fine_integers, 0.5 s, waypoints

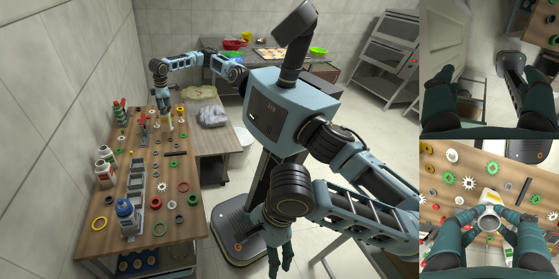R 393 -427 1067, 0 0 -100, 0 100 0, 11, tips 19 -13 130, 19 15 130, -19 17 131, -19 -17 131. L 361 340 1140, 0 0 -100, 0 -100 0, 112, tips 19 66 131, 19 -66 131, -19 -66 131, -19 66 131. Base. Camera 574 439 1628, -35 -66 -66, -90 44 5
39274,-42668,106723,-11,31401,63,1116,1913,-1258,13004,1857,1478,13010,-1857,1750,13086,-1857,-1661,13056,36143,33980,113995,-31407,9,24,11170,1857,6610,13104,1857,-6613,13101,-1857,-6613,13101,-1857,6612,13102,0,0,0

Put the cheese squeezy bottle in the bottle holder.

39256,-42592,106742,-9,31402,72,0,1755,-46,12501,1957,-523,12010,-1757,-650,11887,-1757,639,11856,36124,34091,113967,-31417,8,21,11170,1857,6612,13103,1857,-6613,13101,-1857,-6613,13102,-1857,6616,13100,121,-1083,546
